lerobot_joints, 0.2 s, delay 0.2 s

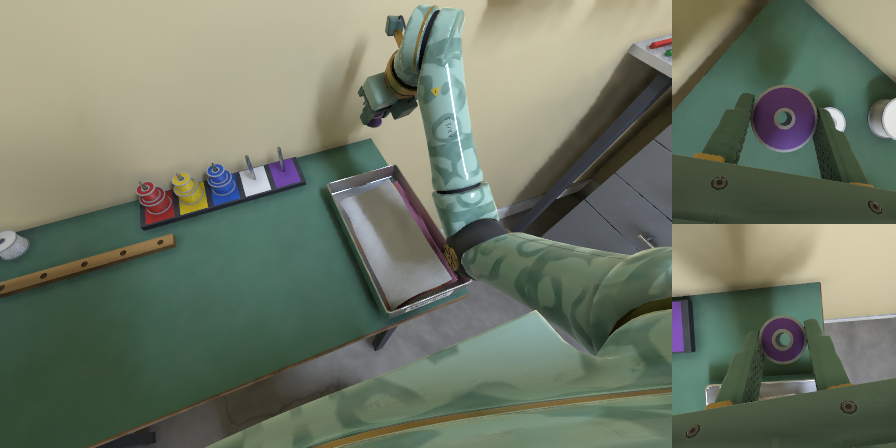R joints 41 9 0 103 144 134 127, 591 -271 142, 50 6 -87, 13 -99 0, 34. L joints 31 64 -17 84 72 -80 56, 537 584 82, 44 24 -86, 48 -88 0, 49. Torso joints 302. Base. Head -20 57. Camera 146 -24 523, 51 -19 -84, -35 -94 0
{"right_j1.pos": 41.4, "right_j2.pos": 9.1, "right_j3.pos": -0.2, "right_j4.pos": 103.1, "right_j5.pos": 143.6, "right_j6.pos": 133.8, "right_j7.pos": 127.1, "right_grip.pos": 31, "left_j1.pos": 30.7, "left_j2.pos": 63.6, "left_j3.pos": -17.4, "left_j4.pos": 83.9, "left_j5.pos": 71.7, "left_j6.pos": -80.2, "left_j7.pos": 56.2, "left_grip.pos": 45, "t1.pos": 301.8, "forward.pos": 0.0, "left.pos": 0.0, "turn_left.pos": 0.0, "pan.pos": -20.2, "tilt.pos": 57.3}

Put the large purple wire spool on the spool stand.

{"right_j1.pos": 41.4, "right_j2.pos": 9.1, "right_j3.pos": -0.1, "right_j4.pos": 103.1, "right_j5.pos": 143.7, "right_j6.pos": 133.8, "right_j7.pos": 127.1, "right_grip.pos": 0, "left_j1.pos": 35.7, "left_j2.pos": 62.3, "left_j3.pos": -19.7, "left_j4.pos": 91.4, "left_j5.pos": 74.3, "left_j6.pos": -89.0, "left_j7.pos": 61.6, "left_grip.pos": 36, "t1.pos": 301.8, "forward.pos": 0.0, "left.pos": -0.2, "turn_left.pos": 0.0, "pan.pos": -20.3, "tilt.pos": 57.3}
